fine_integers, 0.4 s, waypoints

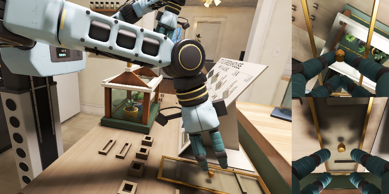R 683 -286 78, 42 -1 -91, 2 100 0, 25, tips 19 -20 131, 19 21 131, -19 21 131, -19 -21 131. L 489 77 304, -31 9 -95, 39 -89 -21, 6, tips 19 11 130, 19 -12 131, -19 -5 130, -19 5 130. Base. Camera 592 -596 295, -19 93 -30, 97 22 7
68347,-28576,7821,247,27069,-57,2532,1869,-2042,13109,1857,2109,13064,-1857,2052,13090,-1857,-2051,13095,48902,7712,30387,-28837,-6470,4236,625,1881,1062,13012,1857,-1184,13072,-1857,-460,12971,-1857,483,12987,0,0,0

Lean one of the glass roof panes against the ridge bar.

68289,-28608,7922,115,27030,-9,2522,1869,-2043,13107,1857,2109,13059,-1857,2104,13085,-1857,-2107,13090,42315,6245,32158,-27210,3253,2781,0,1875,-1328,11642,1857,2465,10613,-1857,2676,10502,-1857,-2719,10516,10,9,3
